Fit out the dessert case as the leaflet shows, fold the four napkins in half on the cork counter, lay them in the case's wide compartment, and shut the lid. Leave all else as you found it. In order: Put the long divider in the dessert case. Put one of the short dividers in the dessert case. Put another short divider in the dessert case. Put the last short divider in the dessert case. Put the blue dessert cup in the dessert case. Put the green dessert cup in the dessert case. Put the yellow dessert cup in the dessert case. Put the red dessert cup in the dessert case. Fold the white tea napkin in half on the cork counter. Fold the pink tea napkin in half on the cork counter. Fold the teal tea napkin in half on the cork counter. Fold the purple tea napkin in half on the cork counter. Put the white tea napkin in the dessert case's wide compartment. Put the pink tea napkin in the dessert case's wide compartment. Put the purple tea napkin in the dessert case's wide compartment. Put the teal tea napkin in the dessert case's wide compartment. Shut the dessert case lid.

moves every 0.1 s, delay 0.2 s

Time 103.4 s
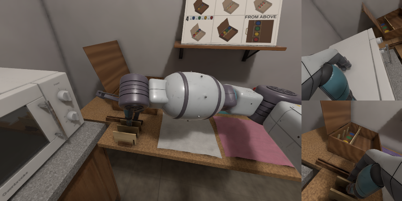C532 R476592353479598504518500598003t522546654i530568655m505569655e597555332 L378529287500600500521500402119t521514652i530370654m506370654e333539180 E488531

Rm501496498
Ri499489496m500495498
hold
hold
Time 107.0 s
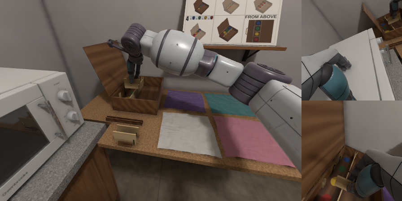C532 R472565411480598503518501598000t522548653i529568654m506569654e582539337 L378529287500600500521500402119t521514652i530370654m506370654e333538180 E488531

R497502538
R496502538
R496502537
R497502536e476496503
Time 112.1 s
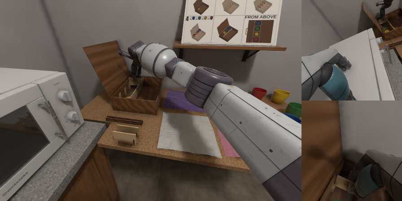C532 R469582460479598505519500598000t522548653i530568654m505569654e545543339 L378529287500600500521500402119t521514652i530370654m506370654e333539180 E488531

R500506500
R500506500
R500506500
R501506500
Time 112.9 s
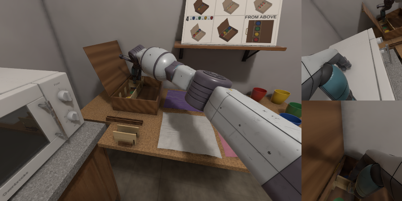C532 R469587460479598505519499598000t522548653i530568654m505569654e546546339 L378529287500600500521500402119t521514652i530370654m506370654e333539180 E488531

R500506500
R501505500
R501505500
R501504500
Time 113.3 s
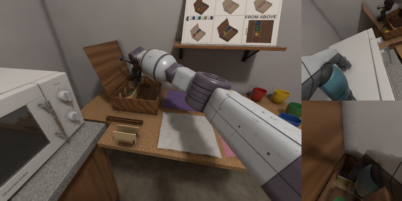C532 R469589460479598505519500598000t522548653i530568654m505569654e546547339 L378529287500600500521500402119t521514652i530370654m506370654e333539180 E488531

R501503500
R501503500
R501504500
R501504500
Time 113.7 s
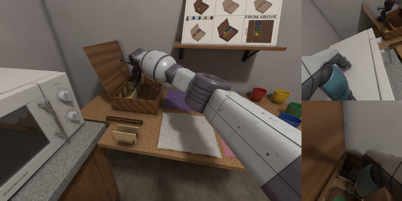C532 R469591460479598505519500598000t522548653i530568654m505569654e546548339 L378529287500600500521500402119t521514652i530370654m506370654e333539180 E488531

R501503500
R501503500
R501503500
R501504500
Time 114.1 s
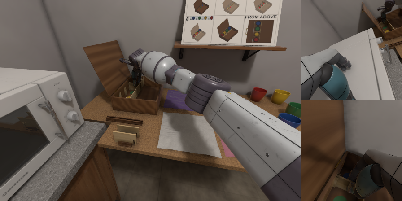C532 R469592460479598505519500598000t522548653i530568654m505569654e546549339 L378529287500600500521500402119t521514652i530370654m506370654e333539180 E488531

R501500500
hold
hold
hold
hold
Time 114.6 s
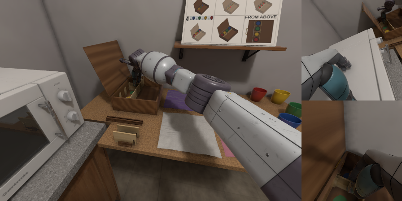C532 R469592460479598505519500598000t522548653i530568654m505569654e546549339 L378530287500600500521500402119t521514652i530370654m506370654e333539180 E488531

hold
Rt501508497i500494498m501497498
R501500501t500501500i500499500m500499500
Rt500499500i500501500m500501500
hold
Rt500500499i500501500m500501500
Rt500499500i500501500m500502500
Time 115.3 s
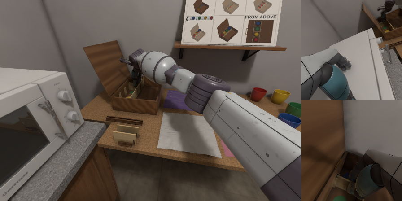C532 R469592460479598505519500598003t522546653i530569655m505570654e545549339 L378529287500600500521500402119t521514652i530370654m506370654e333539180 E488531

Rt500496500i500505500m500505500
R500500500t500494500i500506500m500505500
Rm500504500
Rt499497500
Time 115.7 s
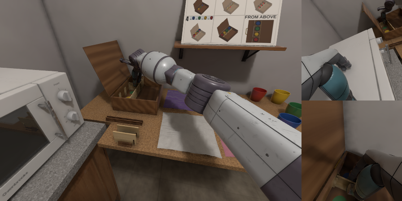C532 R469592460479598504519500598006t522545653i530571655m505572654e546549339 L378529287500600500521500402119t521514652i530370654m506370654e333539180 E488531

hold
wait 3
R500497500
R500494500
R500488500
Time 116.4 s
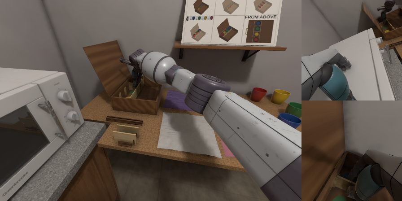C532 R469592460479598505519500598016t521539653i530576655m505576654e546549339 L378529287500600500521500402119t521514652i530370654m506370654e333539180 E488531

R500485499
R500482496
R501481491
R502478482
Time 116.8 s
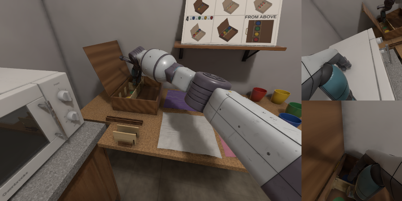C532 R469588460479598505519499598016t521539653i530576655m505576654e545547339 L378529287500600500521500402119t521514652i530370654m506370654e333539180 E488531

R503478473499499500500
R504478465e536495500
R504479460e537494499
R504483458e537495497
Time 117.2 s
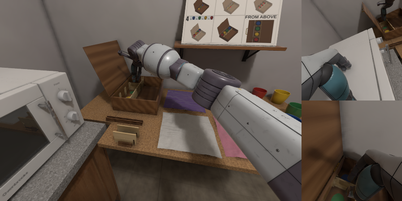C532 R469580453479598505519499598016t521539653i530576655m505576654e554545340 L377530287501600500521500402119t521514652i530370654m506370654e333539180 E488531

R503489456
R503494456
R504498455
R504500454e528502495
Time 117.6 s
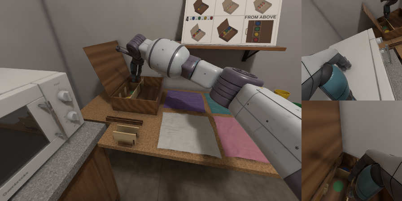C532 R471573437479598505519499598016t521539653i530576655m505576654e569544339 L377530287501600500521500402119t521514652i530370654m506370654e333539180 E488531

R504499453e525501495
R504498453e523499495
R504499454
R504500454
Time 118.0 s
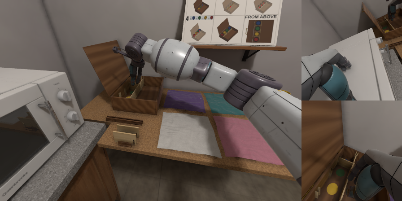C532 R473572418479598505519499598016t521539653i530576655m505576654e580545337 L378529287501600500521500402119t521514652i530370654m506370654e333539180 E488531

R504500454
R504500454e516500495
R503500454e513498496
R503500454e512499496
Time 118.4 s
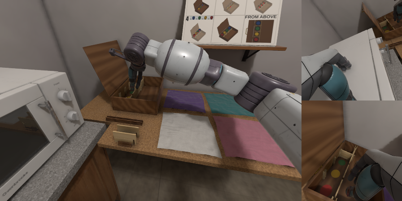C532 R475571399479598505519499598016t521539653i530576655m505576654e589546335 L378529287500600500521500402119t521514652i530370654m506370654e333539180 E488531

R502503454e509502497
R500505455e505502498
R498509455e503504499
R497510455e499504500
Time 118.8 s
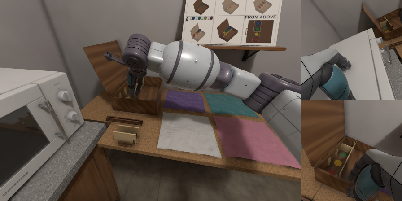C532 R476571383479598504519500598016t521539653i530576655m505576654e594546333 L378529287500600500521500402119t521514652i530370654m506370654e333539180 E488531

R496511455e497505501
R496511455e496505501
R496511457e496495501
R496512463e497489502
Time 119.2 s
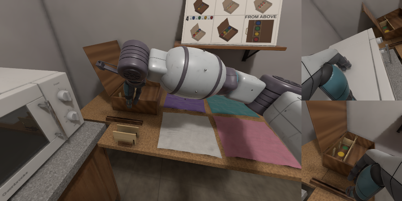C532 R476574362479598504519500598016t521539653i530576655m505576654e595548333 L378529287500600500521500402119t521514652i530370654m506370654e333538180 E488531

R497515471e497493502
R497516481e496501501
R498514490
R499513495
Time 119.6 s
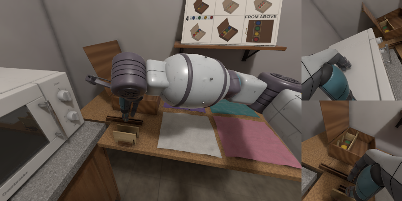C532 R475579347479598504519500598016t521539653i530576655m505576654e594545333 L378529287500600500521500402119t521514652i530370654m506370654e333538180 E488531

R499510497
R499504498
hold
R500500500
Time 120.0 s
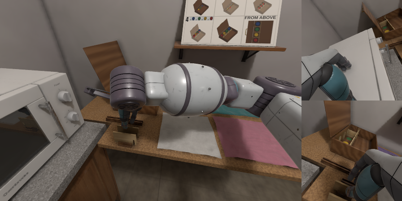C532 R474585344479598503519501598016t521539653i530576655m505576654e593549333 L378530287500600500521500402119t521514652i530370654m506370654e333539180 E488531

hold
hold
hold
R500501500501500500500
R500502500
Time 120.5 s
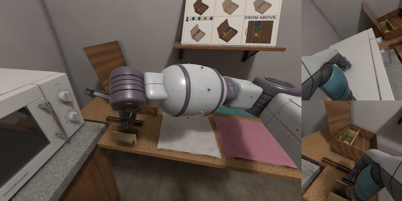C532 R474586344479598503518501598016t521539653i530576655m505576654e593549334 L377530287500600500521500402119t521514652i530370654m506370654e333539180 E488531

R500504500
R500505500
R500506500
R501506500
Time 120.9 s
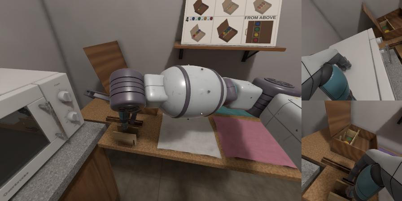C532 R474587344479598504518500598016t521539653i530576655m505576654e593549334 L377530287500600500521500402119t521514652i530370654m506370654e333539180 E488531

R501506500
R500506500
R500506500
R500506500
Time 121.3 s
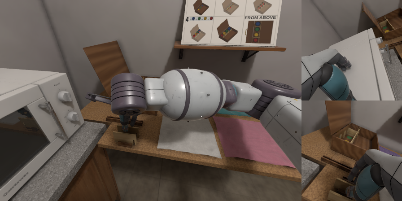C532 R474589344479598504518500598016t521539653i530576655m505576654e593551333 L377530287500600500521500402119t521514652i530370654m506370654e333539180 E488531

R500506501
R500506500501499500500
R500506500
R500505500
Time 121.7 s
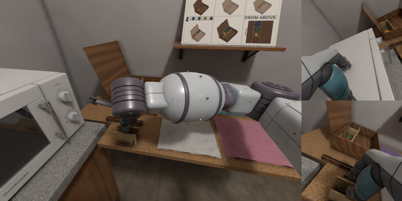C532 R474592344479598504518500598016t521539653i530576655m505576654e593553333 L377530287500600500521500402119t521514652i530370654m506370654e333539180 E488531

hold
hold
hold
Rt500502500i500497500m500498500
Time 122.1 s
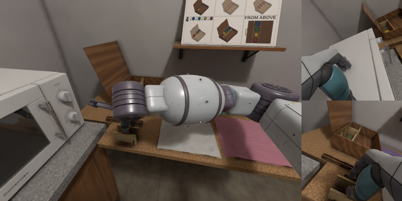C532 R474593344479598505518499598016t521539653i530576655m505576654e594554333 L377530287500600500521500402119t521514652i530370654m506370654e333539180 E488531

Rt500505500i500495500m500496500
R500501500t500505500i500494500m500496500
Rt500505500i500494500m500495500
Rt500504500i500494500m500495500
Rt500504500i500494500m500495500
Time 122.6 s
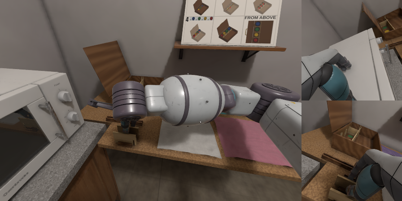C532 R474593344479598505518499598008t521543653i530572655m505573654e594554333 L377530287500600500521500402119t521514652i530370654m506370654e333539180 E488531

Rt500499500i500499499m500495500
Rt500504498i500496498m501499499
Rt501511496i499493497m501499498
R500500500t502518494i499489496m501498498
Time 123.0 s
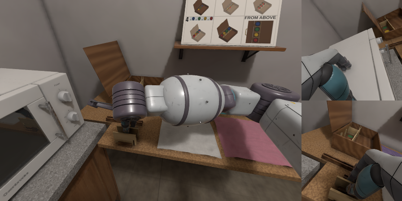C532 R474593344479598505518499598003t521545654i530567656m505568655e594554333 L377530287500600500521500402119t521514652i530370654m506370654e333539180 E488531

Rt502517494m500496498
Rt502516495
Ri500489496
hold
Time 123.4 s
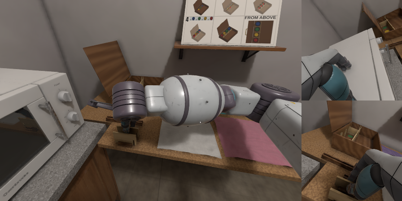C532 R474593344479598505518499598000t521547653i530567655m506568654e594554333 L377530287500600500521500402119t521514652i530370654m506370654e333539180 E488531

hold
R500497500e500495501
R500494500e500493501
R500489500
R500485500
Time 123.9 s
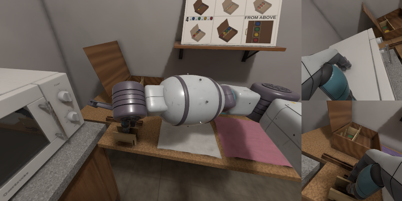C532 R474593344479598505518499598000t521547653i530567655m506568654e594553333 L377530287500600500521500402119t521514652i530370654m506370654e333539180 E488531

R500481501
R500476504
R501471507e501483501
R501467510e501478500
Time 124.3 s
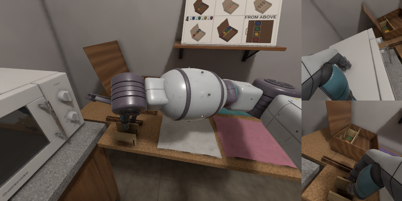C532 R474587344479598505518499598000t521547653i530566655m506568654e593550333 L377530287500600500521500402119t521514652i530370654m506370654e333539180 E488531

R501466513e501473499
R500467517e502466498
R499476522e503472498
R497482529e500483499
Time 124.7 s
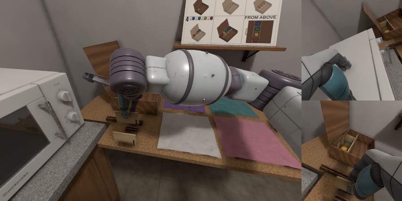C532 R474575348479598505518499598000t521547653i530566655m506568654e594542333 L377530287500600500521500402119t521514652i530370654m506370654e333539180 E488531

R495489534
R494495538
R494496539
R494497539e493498502
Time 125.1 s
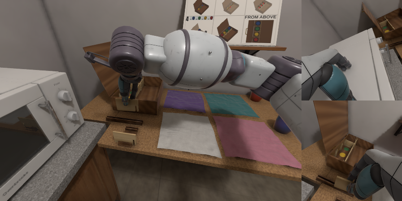C532 R473566359480598504518499598000t521547653i530566655m506568654e594533333 L378529287500600500521500402119t521514652i530370654m506370654e333539180 E488531

R493496539
R494496539
R495498539
R496500539
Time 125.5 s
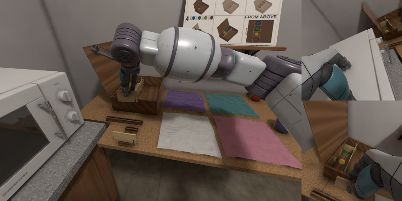C532 R470564375480598504518500598000t521547653i530566655m506568654e590533334 L378529287500600500521500402119t521514652i530370654m506370654e333539180 E488531

R497501539
R498502540500501500500
R498502540
R497502539
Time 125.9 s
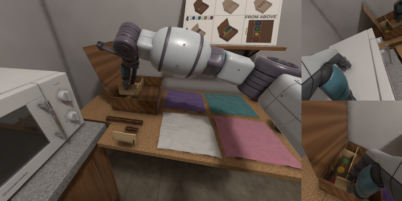C532 R469564389480598504518500598000t521547653i530566655m506568654e586534335 L378529287500600500521500402119t521514652i530370654m506370654e333539180 E488531

R498502539501501501500
R498502539
R498502540e484500503
R498502540e483498503
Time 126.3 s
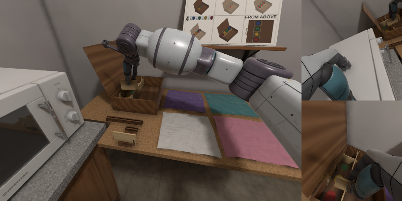C532 R468565407480598503519501598000t521547653i530566655m506568654e580536337 L378529287500600500521500402119t521514652i530370654m506370654e333539180 E488531

R498502538501501500500e481498503
R498503536e480501503
R497504531e482502502
R498507525e485503502
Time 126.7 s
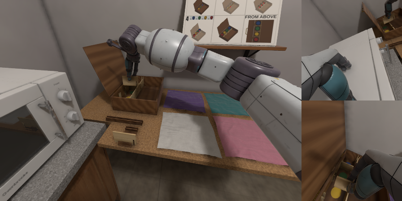C532 R467565423480598503519501598000t521547653i530566655m506568654e572535338 L378529287500600500521500402119t521514652i530370654m506370654e333538180 E488531

R498508519e489503501
R499510515
R498509511
R499511507
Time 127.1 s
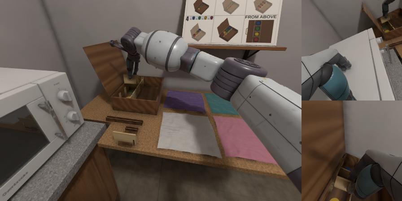C532 R466567433480598503520501598000t521547653i530566655m506568654e565536339 L378529287500600500521500402119t521514652i530370654m506370654e333539180 E488531

R498510504
R498510501
R498509500
R499508500
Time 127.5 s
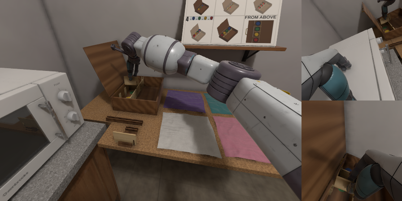C532 R466572438480598504520500598000t521547653i530566655m506568654e563539339 L378530287500600500521500402119t521514652i530370654m506370654e333539180 E488531

R499506500
R499505500
hold
hold
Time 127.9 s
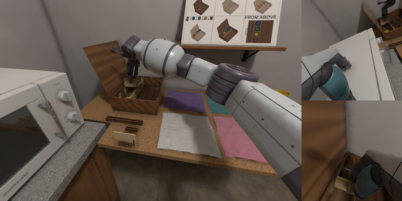C532 R465575438479598504520500598000t521547653i530566655m506568654e563540339 L378530287500600500521500402119t521514652i530370654m506370654e333539180 E488531

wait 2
R500500500500501500500
R499500501500502500500
R499500502500503500500
R499500502500503500500
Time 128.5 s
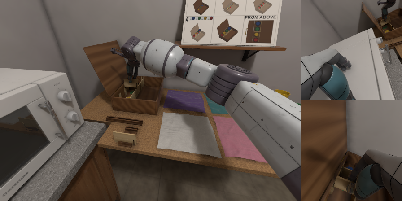C532 R465576438479598504520500598000t521547653i530566655m506568654e563541340 L377530287500600500521500402119t521514652i530370654m506370654e333539180 E488531

R499502501
R500503501500501500500
R500504501
R500504500
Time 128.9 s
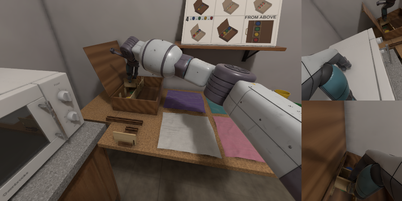C532 R464576439480598505524500597000t521547653i530566655m506568654e561541340 L378530287500600500521500402119t521514652i530370654m506370654e333539180 E488531

R500505500
R501505500
R501505500
R500506500
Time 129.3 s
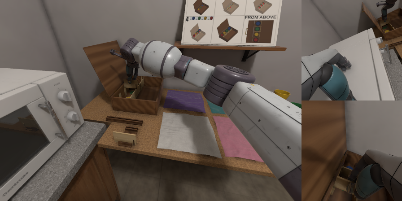C532 R464578439480598505524500597000t521547653i530566655m506568654e561542340 L378530287500600500521500402119t521514652i530370654m506370654e333539180 E488531

R500506500e501500500
R500506500e500499501
R500505500t503515495m500495498
R499506500
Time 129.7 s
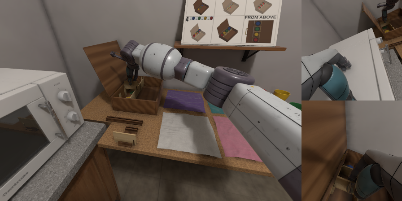C532 R464580439480598505524500597000t521547653i530566655m506568654e561543340 L377530287500600500521500402119t521514652i530370654m506370654e333539180 E488531

R500506500
R500506500
R500506500
R500506500
